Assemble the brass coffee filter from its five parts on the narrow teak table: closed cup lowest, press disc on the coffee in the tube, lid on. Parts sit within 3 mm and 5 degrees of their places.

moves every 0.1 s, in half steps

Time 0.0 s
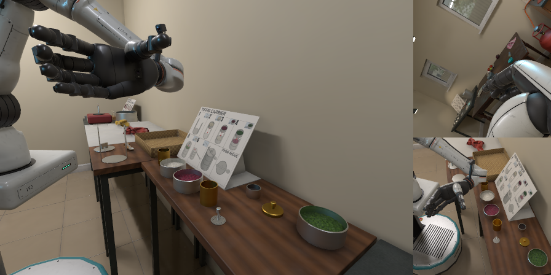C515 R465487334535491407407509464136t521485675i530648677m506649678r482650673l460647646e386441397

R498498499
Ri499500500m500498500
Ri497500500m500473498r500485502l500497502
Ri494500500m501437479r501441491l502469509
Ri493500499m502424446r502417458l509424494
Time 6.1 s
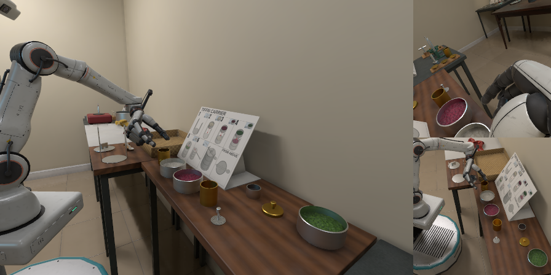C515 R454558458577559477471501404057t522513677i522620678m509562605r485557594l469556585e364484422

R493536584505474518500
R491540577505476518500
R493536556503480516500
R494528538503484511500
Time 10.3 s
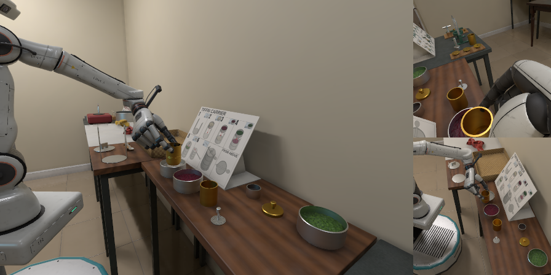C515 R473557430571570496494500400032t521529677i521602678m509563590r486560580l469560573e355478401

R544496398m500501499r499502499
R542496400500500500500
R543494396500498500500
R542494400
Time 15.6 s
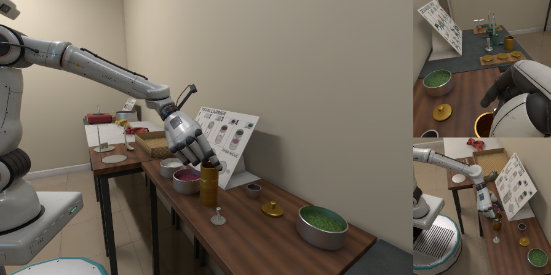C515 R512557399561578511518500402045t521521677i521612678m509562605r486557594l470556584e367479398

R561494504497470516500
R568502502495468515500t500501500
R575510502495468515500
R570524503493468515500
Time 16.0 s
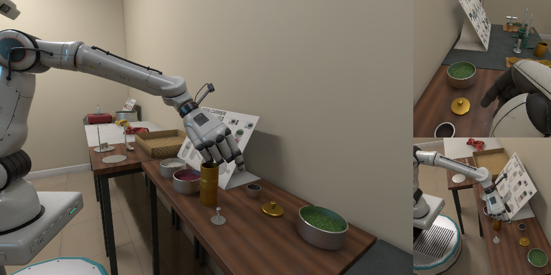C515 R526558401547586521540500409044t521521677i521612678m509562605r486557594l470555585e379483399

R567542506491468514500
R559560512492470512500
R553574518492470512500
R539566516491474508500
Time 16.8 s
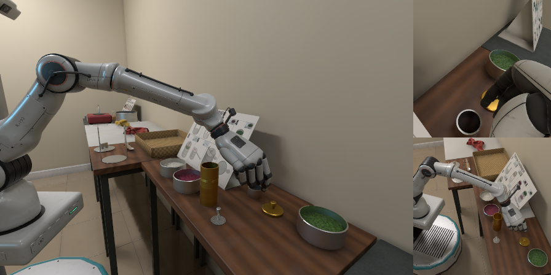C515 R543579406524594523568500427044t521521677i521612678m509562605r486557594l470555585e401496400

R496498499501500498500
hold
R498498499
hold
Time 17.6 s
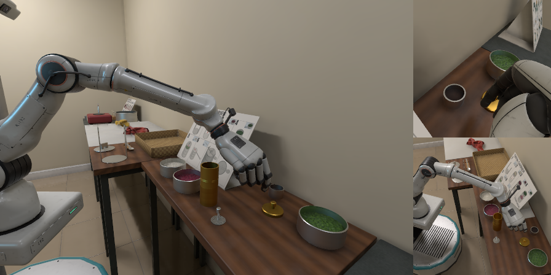C515 R545579406525594523568500427044t521521677i521612678m509562605r486557594l470555585e402497400

R548508500t500503500i500498500m500500501r500500499l501500500
R545514503t500503500i500498500m500501500
R531518508t500508499i500493499m500500498r500501498l500501498
R518520510t500503500i500497500m500500499r500501500l500501500
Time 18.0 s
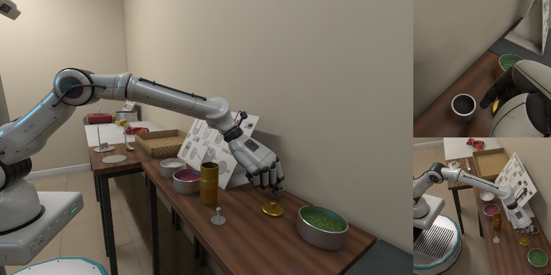C515 R554582407524594523568501427037t521527677i522607678m509562605r486557593l470556584e411505401

R506512506t500498500i500501500m500500501r500500501l500500501
Ri500503500
Rt500497500
hold
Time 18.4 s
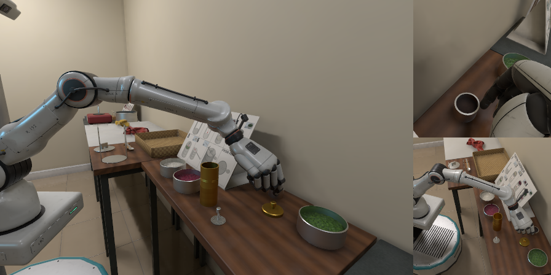C515 R555584408525594523568500427038t521525677i522608678m509562605r486557594l470556585e412506401

R501496498t500497500i500503500
R501484498504506495500t500496500i500504500
R499474497507512492500
R501474498509516490500
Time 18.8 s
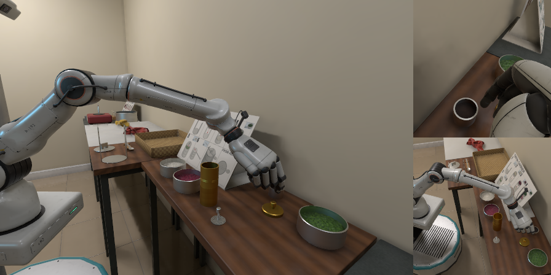C515 R556580408530592525564500423044t521522677i522611678m509562606r486557594l470556585e411505401

R505484497510518486500
R507492498511522485500
R506496500510524482500
R506498502510524482500
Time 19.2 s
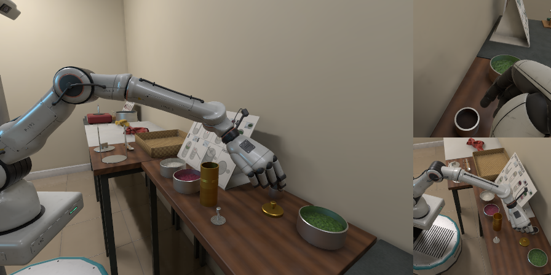C515 R558579408545585526550500413044t521521677i522611678m509562606r486557594l470556585e409503402

R505500504510524482500
R505502504508524480500
R505504504506522481500
R505504504505518485500
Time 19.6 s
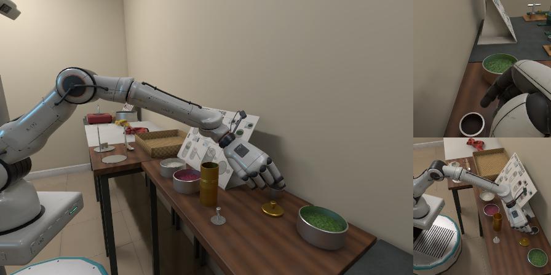C515 R561579409561576523535500406044t521521677i522611678m509562606r486557594l470556585e409504405

R502502501503512490500
R499500497501506496500
hold
hold
hold
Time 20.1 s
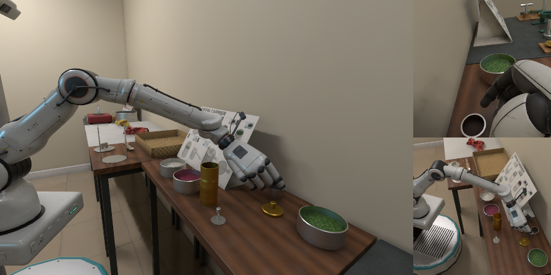C515 R561579409564574521531500405044t521521677i522611678m509562606r486557594l470556585e409504406

R506510500t500507500i500496500
R515520500500502500500
R515526498t500507500i500496500
R511516499t500505500i500496500
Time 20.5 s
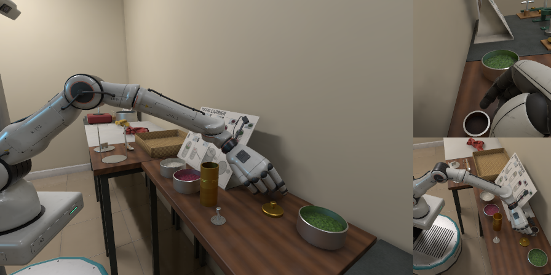C515 R564584409563575520530500405035t521529677i522607678m509562606r486557594l470556585e412508407

R504508499t500504500
Rt500504500i500496500
R498498499t500504500
Rt500504500i500497501
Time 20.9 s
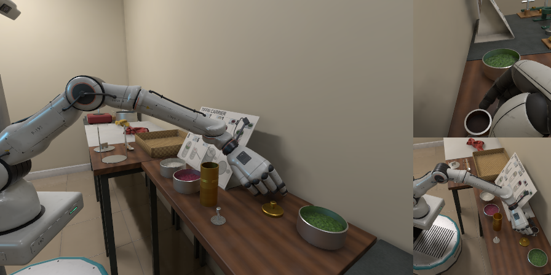C515 R565585409564574520530500405028t521533677i522603678m509562606r486557594l470556585e413509407

Rt500504500i500497501
R498494499t500499500i500496500
R492474498500504500500t500502499r500500499
R483448495500508500500t500507498i500493498m500500497r500500497l500500498
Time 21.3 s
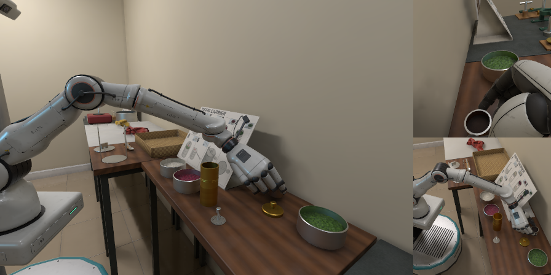C515 R564581409564574519528500404027t521534677i522602678m509562605r486557594l470556585e413508407

R464426489500510500500t501513498i501490498m500499495r500500496l501500496
R445420481500512500500t501512498r500500496l501501496
R431418474500512500500i501490498m500500495r500500496l501501496
R423426472501510503500m500500495r500500496l501501496
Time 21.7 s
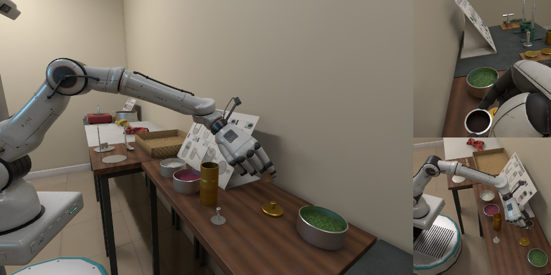C515 R552564404566574514520500402025t521535676i522601678m509562599r486557588l470557579e402498406

R417432472501510503500r500501496
R413436471499512502500m500500496r500501496l500501497
R410444472499512502500m500500496r500501496l500501497
R406450471499510502500
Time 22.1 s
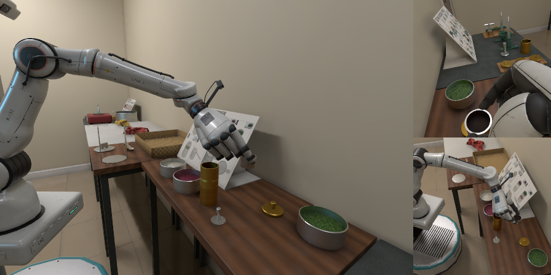C515 R533551398567574509513500401025t521535676i522601678m509562593r486558583l470558575e386486402

R402460472499510502500m500501496r499501497l500501497
R398470472499510502500
R398484472501508503500r499502498l500501498
R401496474501506503500m500502498l500501499
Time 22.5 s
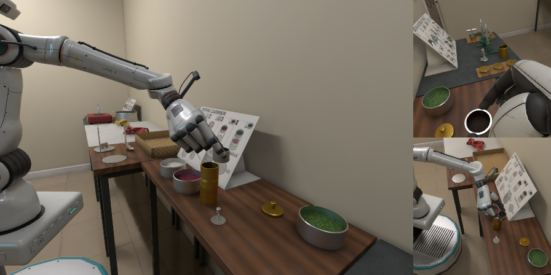C515 R511546392567574505507501400025t521535676i522601678m509563590r486559580l469559573e366479398

R422506480499504502500
R448508486m500501499r500502499
R473506492
R491502495
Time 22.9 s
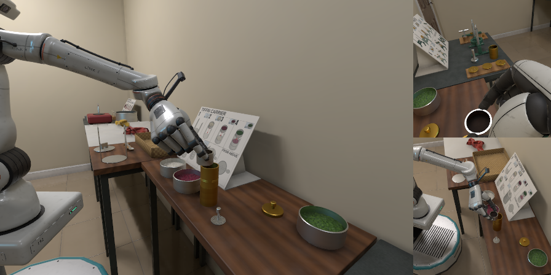C515 R501547390567574504506500400026t521535676i522601678m509564589r486561580l469560572e356477395

hold
hold
R505498512
R513500527
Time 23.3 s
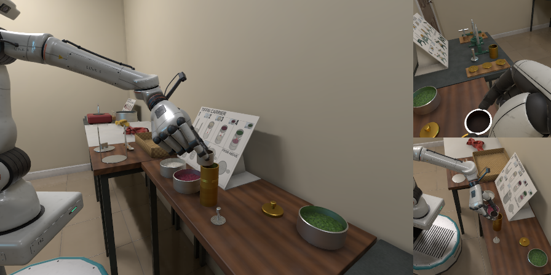C515 R502547391567574504505500400026t521535676i522601678m509564589r486561580l469560572e356477395

R517502534
R517504534
R510508522
R505514512
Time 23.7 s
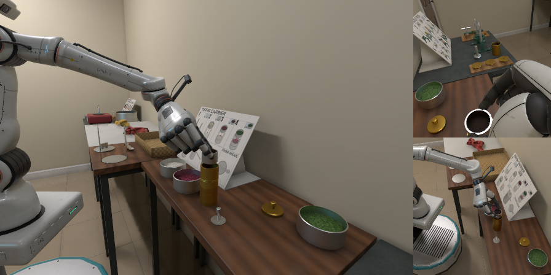C515 R505549398567574503505500400026t521535676i522601678m509564589r486561580l469560572e362478398

R501514503
R498512499
R499514497
R498516499
